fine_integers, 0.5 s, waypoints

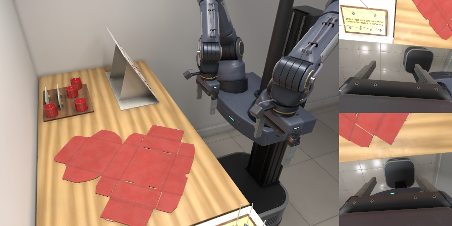R 306 42 114, 0 0 -100, 0 -100 0, 110. L 317 443 220, 0 0 -100, 0 -100 0, 110. Base. Camera 783 864 726, -29 -76 -58, -93 36 0
30639,4249,11366,31389,2,-34,11000,31744,44258,21977,31396,3,-44,11000,0,0,0

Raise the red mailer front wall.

30648,4191,11366,31405,-1,-17,11000,31729,44188,22013,31413,0,-21,11000,1754,12042,-893
